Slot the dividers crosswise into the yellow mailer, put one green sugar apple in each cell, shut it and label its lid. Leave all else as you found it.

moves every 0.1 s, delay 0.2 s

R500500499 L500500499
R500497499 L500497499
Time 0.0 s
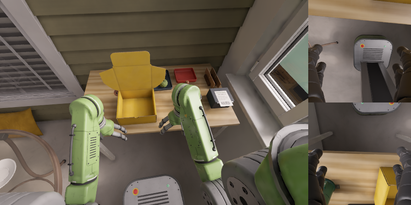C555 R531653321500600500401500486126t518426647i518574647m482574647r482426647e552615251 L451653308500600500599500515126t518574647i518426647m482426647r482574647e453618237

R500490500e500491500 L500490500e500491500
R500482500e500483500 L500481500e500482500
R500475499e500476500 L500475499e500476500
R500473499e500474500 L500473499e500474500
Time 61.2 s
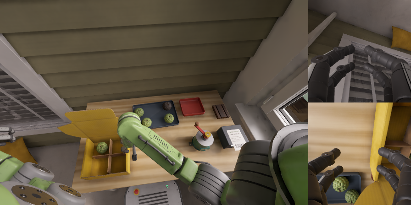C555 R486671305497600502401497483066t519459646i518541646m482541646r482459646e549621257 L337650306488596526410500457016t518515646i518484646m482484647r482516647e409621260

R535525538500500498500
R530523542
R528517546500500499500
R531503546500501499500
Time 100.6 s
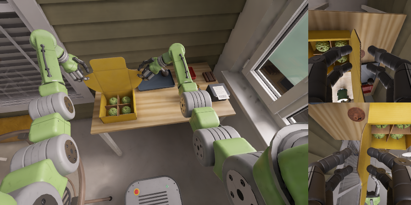C555 R483648407425565512497514401027t518478647i518521647m482521646r482479646e540605323 L405641395517595524482479596026t518521646i518479646m482478647r482522647e424595309

R501499497
Rt500503500i500497500m500498500r500502500 L502498497t500498500i500502500m500504500r500497500
Rt500505500i500495500m500495500r500504500 Lt500495500i500504500m500506500r500495500
Rt500505500i500495500 Li500504500m500506500r500495500
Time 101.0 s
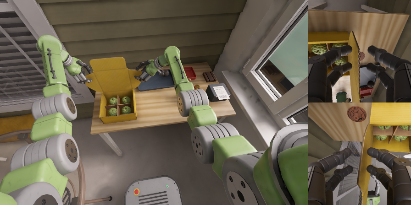C555 R480650407425565512497515401026t518479647i518521647m482521646r482479646e540605322 L406644396517595525482478596026t518521646i518479646m482478647r482522647e424596309

Rt500505500i500495500m500495500r500504500 Lt500495500i500504500m500506499r500495500
Rt500505500i500495500m500495500r500504500 Lt500495500i500504500m500506499r500495500
Rt500505500i500495500m500495500r500504500 Lt500495500i500504500m500505500r500495500
Rt500505500i500495500m500495500r500504500 Lt500495500i500504500m500505500r500495500
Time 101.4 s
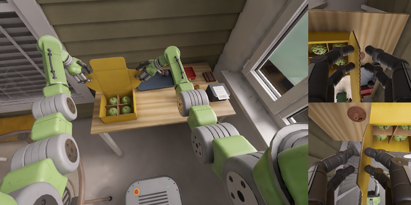C555 R480650407425565512497515401014t518485647i518515647m482516647r482483646e540605322 L406644396517595525482478596016t518515646i518483646m482485647r482516647e424595309

Rt500505500i500494500m500495500r500504500 Lt500495500i500504500m500505500r500495500
Rt500505500i500494500m500495500r500504500 Lt500495500i500504500m500505500r500495500
Rt500505500i500494499m500495500r500504500 Lt500495500i500504500m500505500r500495500
Rt500500499i500499499m500495500r500504500 Lt500501500i500504500m500500499r500495500
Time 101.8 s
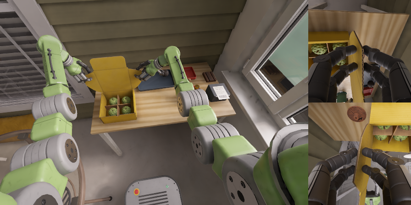C555 R480650407425565512497515401002t518492647i518510647m482509647r482489646e540605323 L406644396517595525482478596003t518508647i518489646m482491647r482509647e424595309

Rt500500499m500500499r500504500 Li500502500m500500499r500499499
Rt500503499i500496499m500497499r500501500 Lt500494497i500507497m500509496r500492496
Rt500509497i500488495m500490495r500507496 Lt500488495i500514493m500517493r500484492
Rt500513495i500481492m500482492r500514493 Lt500485493i500519490m500522489r500479489
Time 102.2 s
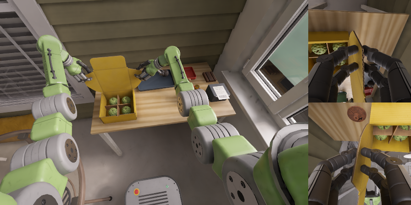C555 R480650407425565512497515401002t518492647i518510647m482509647r482491647e540605323 L406644396517595525482478596002t518509647i518491647m482491647r482508647e424595309

Rt500515493i500478489m500478489r500518491
R501499498500501500500r500518491 L501499497500498500500m500520490
R501499493500506500500m500480490 L502498493500493500500e502511495
R502499488500511501500i500480490m500481490 L503499488500487500500e505521493
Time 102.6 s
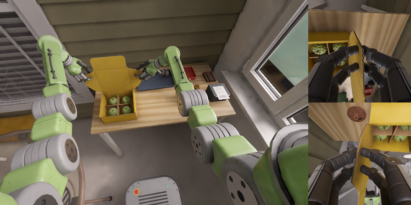C555 R480650407425565512497515401000t518494647i518507647m482506646r482492646e540605322 L406644396517595525482478596000t518506646i518492646m482494646r482507647e424596309

R502499484501514501500 L504499486500483499500e506522490
R501500483501515501500 L504499486500483498500
R500501484501515502500 L505500487500483498500
R500501485500515503500 L505501487499483498500
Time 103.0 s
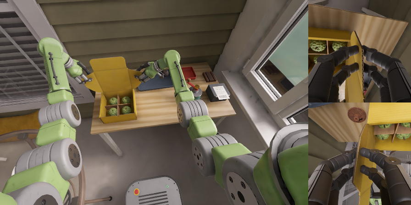C555 R480651403428565524483516403000t518493647i518507647m482507646r482493646e540617310 L407645392513595527464479591000t518506646i518493645m482493646r482507646e427605305

R499501485500515503500 L506501487500483497500i500516492
R498502485500515503500 L506501488500483496500
R497502485500514504500 L506501488500483496500
R496503485500514504500 L507502489500483495500
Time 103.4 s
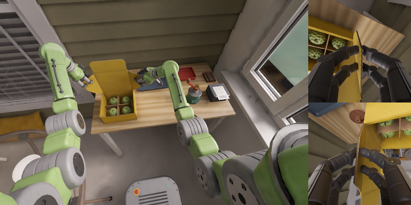C555 R480651398432563539462516409000t518493647i518507647m482507647r482493646e540625297 L408645388510595530443480580000t518506646i518493645m482493646r482506646e429611300

R496503486501514504500 L507502489500483495500
R495503487501514505500 L508502489501483494500
R494504487501515505500 L508503490501483494500
R493504487501515505500 L508503491502483494500m500522489
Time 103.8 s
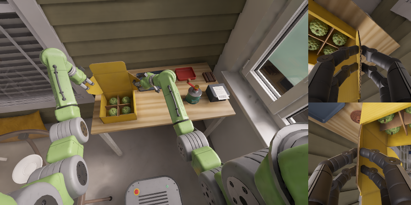C555 R479652393439559553444514419000t518493647i518507647m482507647r482493646e540631286 L410646384508594532425485564000t518506646i518493646m482493647r482506646e432616295

R493505488502516505500 L508503491503483495500
R492505488503517505500 L509503491504483496500
R492505489503518505500 L509504492504483497500
R491505489503518505500 L509504493504482497500
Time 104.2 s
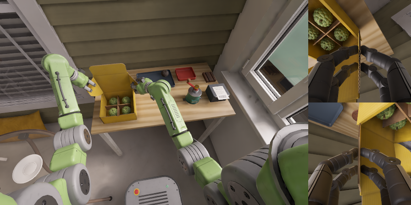C555 R477653389448554567427512433000t518494647i518507647m482507647r482493645e540634277 L413647380507592538411489543000t518506646i518492646m482493647r482506646e435621290

R491506491503517505500 L509504493504482496500
R490506491503517506500 L510504494505483496500
R490506492503518506500 L509504495505483496500
R489506493503518506500 L509504495505482495500
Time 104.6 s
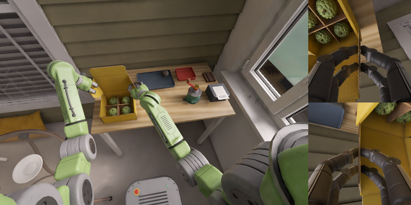C555 R474655385463548580412509454000t518494647i518507647m482507647r482493645e539636271 L416649378501590544402491519000t518506646i518492646m482493647r482506646e439626284

R489506494503517506500 L510504496504483495500
R490506494503517506500 L509504496504483495500
R490505495503518506500 L509504497505483495500m500522488r500482491
R490506495504517506500 L509504497506484495500
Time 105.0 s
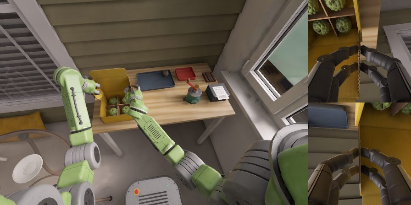C555 R470656383480542589403502477000t518494647i518507647m482507647r482493645e534637271 L420650376495587549400497494000t518506646i518492646m482493647r482506646e442630278

R494509493507511505500 L507508493508490497500
R499512491511504503500 L505512488511496500500
R502515489513501502500 L503514485513499501500
R502515489514500502500 L503514486514500502500
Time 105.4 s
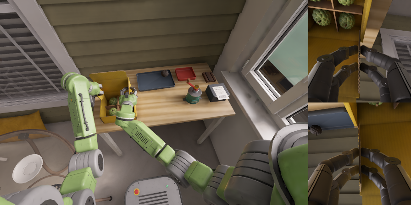C555 R468658380494533594400496496000t518494646i518507647m482507647r482493645e531638271 L423652374490582556403504476000t518506646i518492646m482493647r482506646e446635269

R502516490514500502500t500514493m500479489r500515492 L502515487514500502500
R502517491514500501500 L502516487514501502500
R502517492514500502500 L502517488514501503500
R501516493513500502500 L502516490513500503500
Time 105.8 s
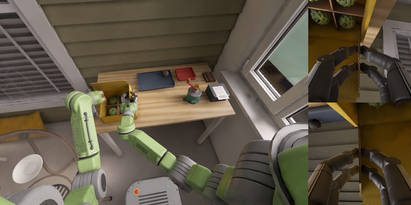C555 R468663376494515599400494495000t518494646i518507647m482507647r482493645e533642268 L423657369488570570403506477000t518506646i518492646m482493647r482506646e450642253

R500511496508500501500 L502510493508500502500
Lm500523487
L501500500501500500500
R501501500500500500500
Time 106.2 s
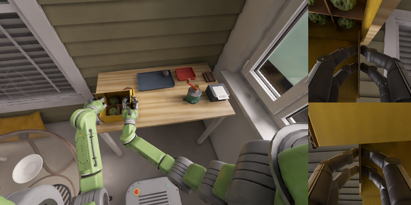C555 R468668374494500600400493494000t518494646i518507647m482506647r482493645e531643269 L424662366486559580403507478000t518506646i518492646m482493647r482506646e452644244

hold
Lt500491496i500512495m500518491r500486494
Lt500497498i500504498m500506497r500495498
Lt500501500i500499500m500499500r500501500
Lt500501500i500499500m500499500
Lt500501500i500498500m500498500r500501500
Lt500502500i500498500m500498500r500502500
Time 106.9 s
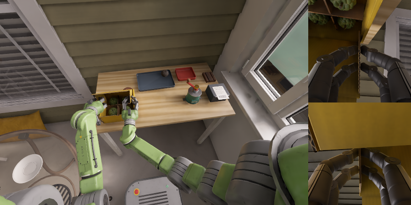C555 R468668374494500600400493494000t518494646i518507647m482507647r482493645e531643269 L424662366486559580403507478001t518508646i518491646m482492647r482508647e452644244

Lt500505500i500494500m500494500r500506500
Lt500508500i500494500m500493500r500508499
Lt500508500
Lr500503500
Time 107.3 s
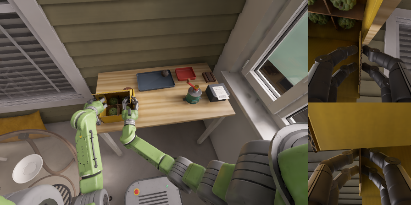C555 R468668374494500600400493494000t518494646i518507647m482507647r482493645e531643269 L424662366486559580403507478010t518513647i518487646m482488647r482512647e452644244

L501498497t500504500i500497501m500497500r500502501
L502491488t500502500
L504483478t500499500r500501500
L505478472t500497500
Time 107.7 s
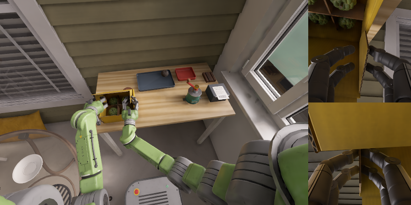C555 R468668374494500600400493494000t518494646i518507647m482507647r482493645e531643268 L424662365486559580403507478021t518521647i518483647m482483647r482517647e453644242

L503480472499501501500
L490487481497506504500
L476495490494512507500
L467498495493515508500
